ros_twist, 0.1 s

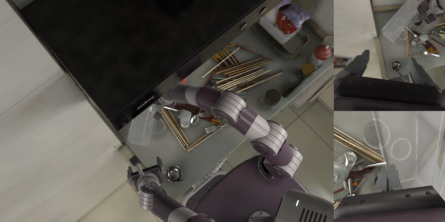R 555 -19 164, 22 15 -96, 74 62 26, 7. L 353 194 350, 51 -20 -83, -36 -93 1, 94. Base. Camera 131 207 1579, 26 -16 -95, -63 -77 -4

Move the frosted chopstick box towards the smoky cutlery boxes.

right_twist: {linear: {x: 0.008, y: -0.010, z: -0.002}, angular: {x: 0.00, y: -0.05, z: -0.68}}
right_gripper: {position: 0.000}
left_twist: {linear: {x: 0.000, y: 0.000, z: 0.000}, angular: {x: 0.00, y: 0.00, z: 0.00}}
left_gripper: {position: 0.094}
cmd_vel: {linear: {x: 0.000, y: 0.000}, angular: {z: 0.00}}
